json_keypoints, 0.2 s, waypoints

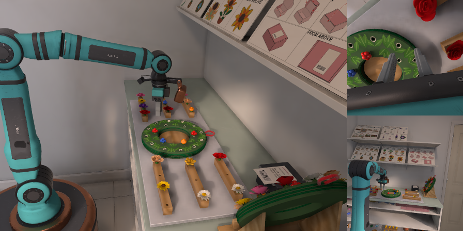R 585 170 934, 0 -1 -100, 9 100 -1, 37. Base. Camera 629 -953 1499, 2 89 -46, 100 0 4
{"arm": {"points": [584.8, 171.5, 1054.4, 582.8, 142.1, 934.6, 587.8, 198.7, 934.1]}, "base": [0.0, 0.0, 0.000]}

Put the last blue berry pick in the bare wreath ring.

{"arm": {"points": [592.6, 232.9, 1054.1, 590.3, 204.3, 934.2, 595.4, 260.8, 934.0]}}
